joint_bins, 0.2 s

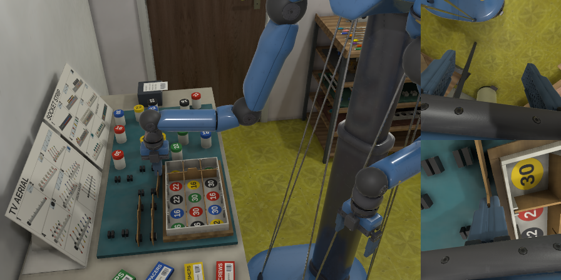R joints 30 10 85 0 -95 -87, 444 -429 64, 0 0 -100, -83 55 0, 2. L joints -3 -45 138 0 -93 0, 170 211 117, 0 0 -100, 5 100 0, 94. Torso joints 831. Base. Camera 885 564 1042, -44 -65 -62, -81 58 -3

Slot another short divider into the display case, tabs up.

128 128 143 128 113 128 1 128 128 128 128 128 128 255 128 128 128 128
